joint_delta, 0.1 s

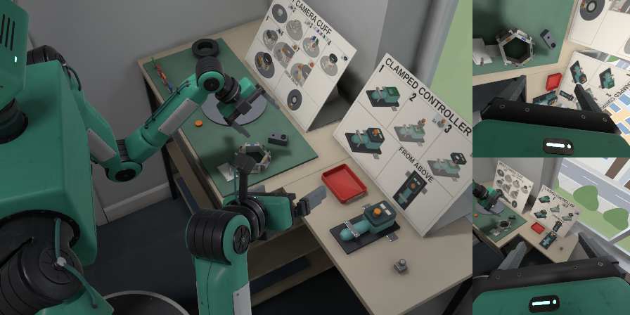R joints 41 40 -12 142 -119 89 -4, 498 -176 1314, 70 54 -47, 72 -56 42, 110. L joints 13 8 4 123 17 -99 104, 575 275 1039, 59 -13 -80, 81 19 56, 102. Torso joints 779. Base. Camera 310 -667 2023, 13 64 -76, 97 -25 -4

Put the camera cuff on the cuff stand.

R503500500499501502501500 L499560419491471475432500 T498 B500500500
